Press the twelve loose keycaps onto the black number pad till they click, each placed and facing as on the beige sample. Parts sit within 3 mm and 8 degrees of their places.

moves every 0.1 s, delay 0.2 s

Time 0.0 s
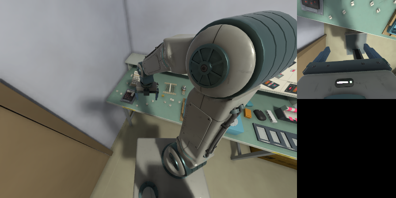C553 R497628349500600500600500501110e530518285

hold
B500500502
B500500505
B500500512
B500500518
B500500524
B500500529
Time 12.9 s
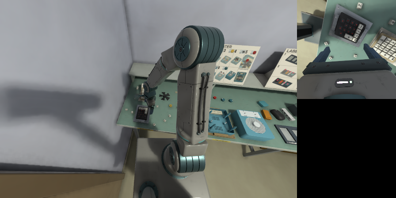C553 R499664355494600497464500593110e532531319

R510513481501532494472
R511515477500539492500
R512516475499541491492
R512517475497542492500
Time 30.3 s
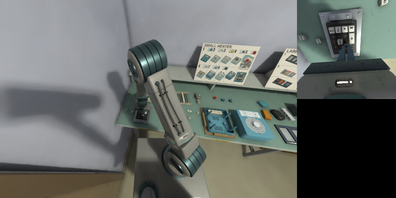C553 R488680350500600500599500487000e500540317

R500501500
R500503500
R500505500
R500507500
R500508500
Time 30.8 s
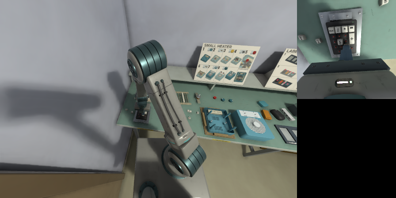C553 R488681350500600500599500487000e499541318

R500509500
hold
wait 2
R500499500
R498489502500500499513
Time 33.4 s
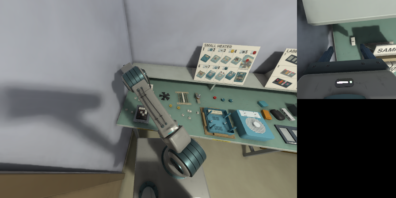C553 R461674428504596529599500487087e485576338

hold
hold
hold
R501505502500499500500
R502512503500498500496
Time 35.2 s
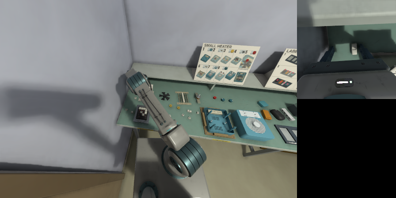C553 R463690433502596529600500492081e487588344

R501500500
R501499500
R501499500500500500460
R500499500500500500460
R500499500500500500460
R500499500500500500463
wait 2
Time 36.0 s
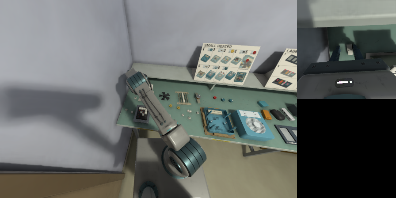C553 R463690433502596529600500492040e487588344

hold
hold
R500500500500500500496
hold
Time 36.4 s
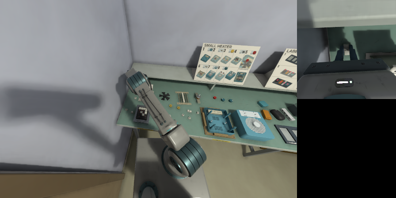C553 R463689433502596529600500492017e487588344

hold
R500492497
R500483493
R499471486
R500465478
R500468465e492457472
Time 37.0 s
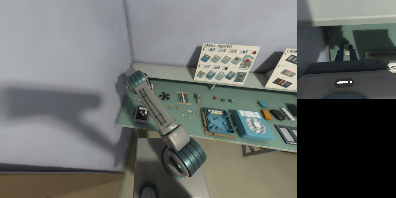C553 R463686431502595530600500492017e487584343

R502478454500501499500e491458467
R503489447e492462466
R505496444499501500500e494466467
R507499442499501500500e495470467
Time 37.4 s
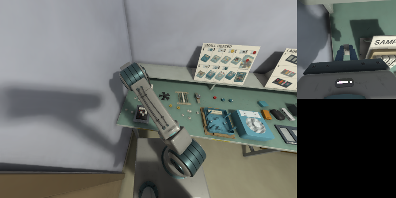C553 R463673417502595530600500492017e484566332

R509500442e498472468
R513501443500501499500
R518500445500502500500
R523500447
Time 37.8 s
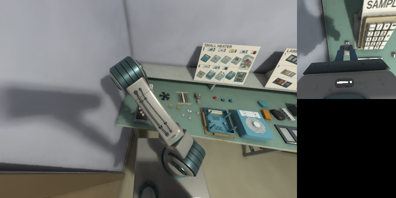C553 R467672393503595530600500491017e483552317

R527500448499501500500
R530501450
R531501452499501499500
R531503457
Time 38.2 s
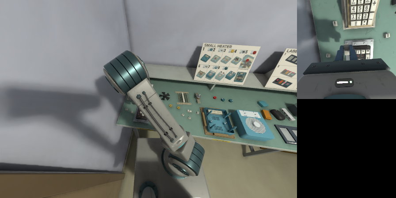C553 R476672370503595530599500489017e486542306

R528506464500501500500
R520507476500501500500
R511506486
R505504494
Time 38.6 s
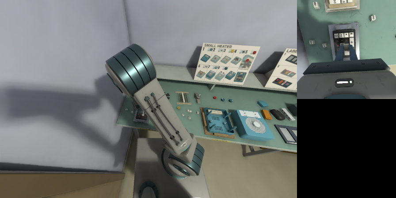C553 R490674352504595530599500488017e491536301

hold
hold
hold
hold
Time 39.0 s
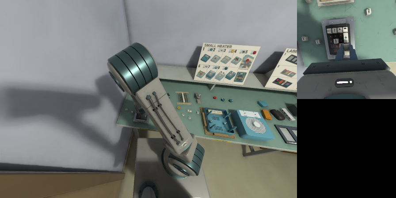C553 R493675348504595530599500487017e492536302

R500504500
R500509500
R500510500
R501509500
R501507500
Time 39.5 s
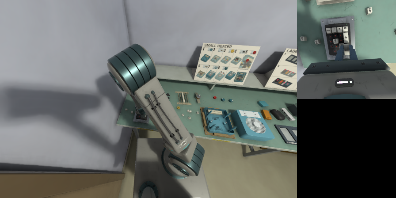C553 R493678348504595530599500487017e491537303

R500505501
R500503500
R500501500500500500510
R500500500500500500506
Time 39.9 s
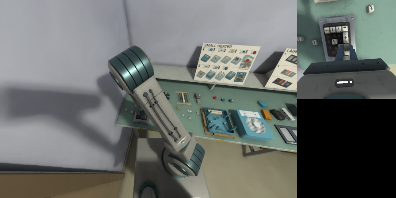C553 R493681348504595530599500487017e489540306

hold
hold
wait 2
R500499498491500502500
R500497497482500503500
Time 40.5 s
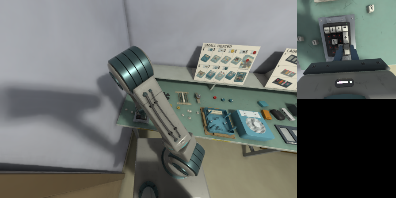C553 R493681348504595530599500487023e489540307

R501497499480500503500
R500498498482500503477
R499499497488500502500
hold
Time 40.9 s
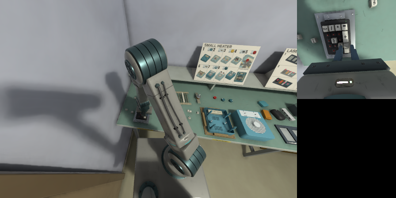C553 R492680347501599510599500487023e500538314

hold
R500501500
R501503500
R500505500
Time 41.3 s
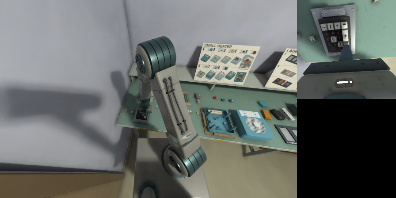C553 R493680347500600500599500487000e505538319

R500507500
R500508500
hold
R500508500
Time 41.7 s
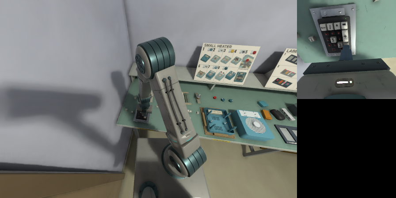C553 R493681347500600500599500487000e505539320

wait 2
R503502500
R507495501500498500512
R519487501500495500500
R530481502500492500528
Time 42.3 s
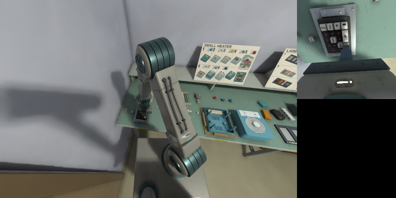C553 R493681347500600500599500488000e505539320

R542486503500489500500
R550493504500486500509
R554497504500484500500
R556499503500484499500
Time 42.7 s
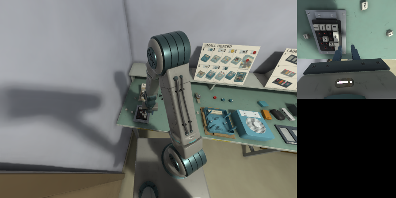C553 R505675348500600500600500499028e516534319

R555501503500485499500
R552504504500486500500
R545509503500488500500
R536513502500490500500
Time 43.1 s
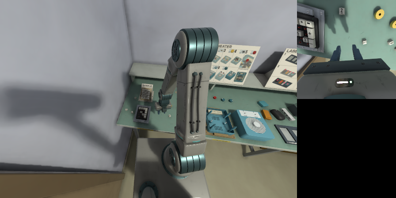C553 R528675350500600500598500522037e533533321

R521514501500494499500
R510511501500497499500
R503506501
R502502500
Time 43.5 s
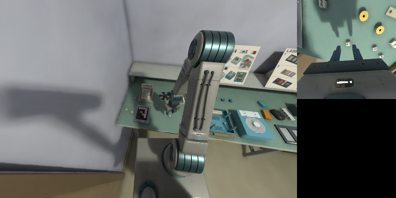C553 R543680351500600500593500536037e545536326

hold
hold
hold
R500509500500501500493
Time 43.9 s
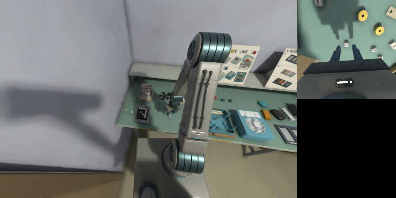C553 R545681351500600500593500537037e545538327

R501517499
R501519499500501500500
R501515500
R501509500
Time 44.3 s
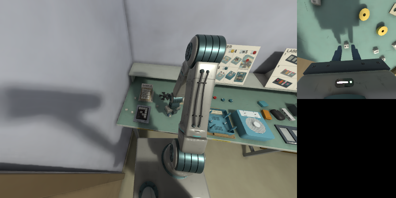C553 R545686351500600500593500536030e545540331

R500504500
hold
hold
R500500500500500500484
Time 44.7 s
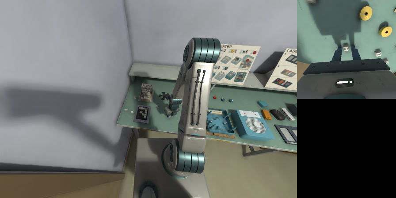C553 R545689351500600500593500536030e545544335

hold
hold
hold
hold
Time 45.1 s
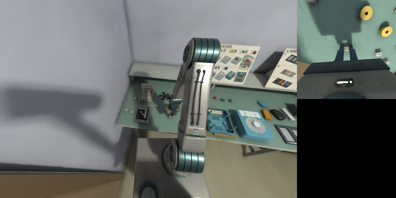C553 R545689351500600500593500536017e545544335

R500500500500500500496
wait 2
R500492500
R499482500500501500500
R494470499500507500500
R487464498500514500500
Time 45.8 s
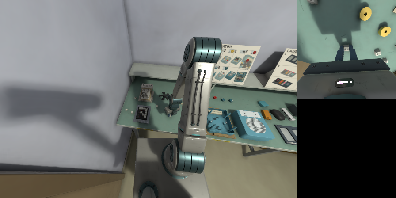C553 R545687351500600500593500536017e545543333

R476470498500524500500
R467481497500534500500
R461491497500540500500
R459497497500542501500
